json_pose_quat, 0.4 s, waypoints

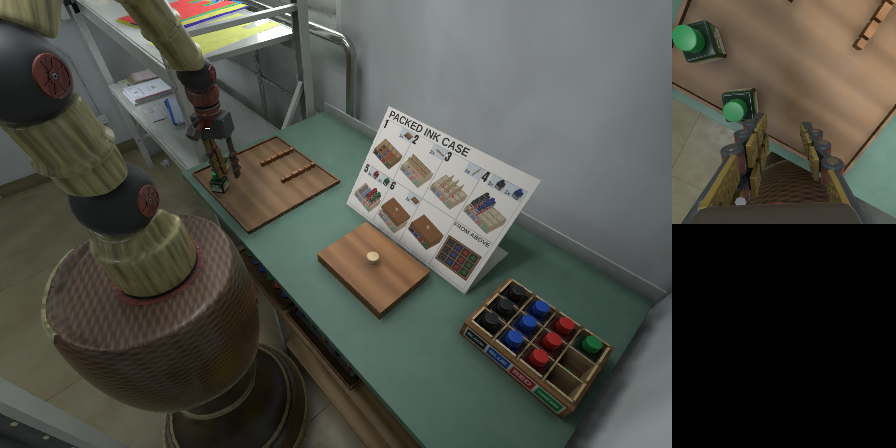R 216 330 107, 3 0 -100, 81 -58 2, 38. Base. Camera 231 -543 715, 23 66 -72, 94 -35 -2
{"arm": {"position": [0.216, 0.330, 0.107], "rotation": [0.008, 0.890, 0.457, 0.010], "gripper": 0.038}, "base": [0.000, 0.000, 0.000]}

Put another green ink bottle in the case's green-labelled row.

{"arm": {"position": [0.178, 0.384, 0.104], "rotation": [0.002, 0.880, 0.475, 0.001]}}
